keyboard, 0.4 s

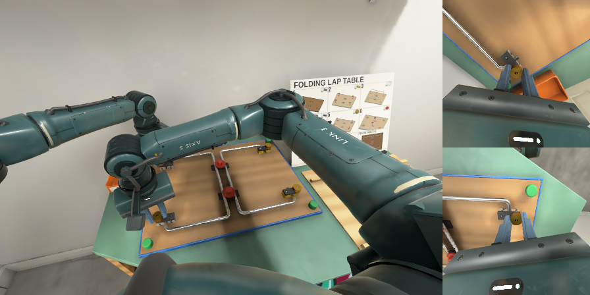R -164 415 212, 1 100 -1, -88 0 -47, 22. L -209 416 406, 1 100 0, -61 0 -79, 23. Base. Head -19 41. Camera 468, 0 66 75, 100 0 0

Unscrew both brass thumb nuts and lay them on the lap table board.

R> s1 q45 x22 L> q45 x23
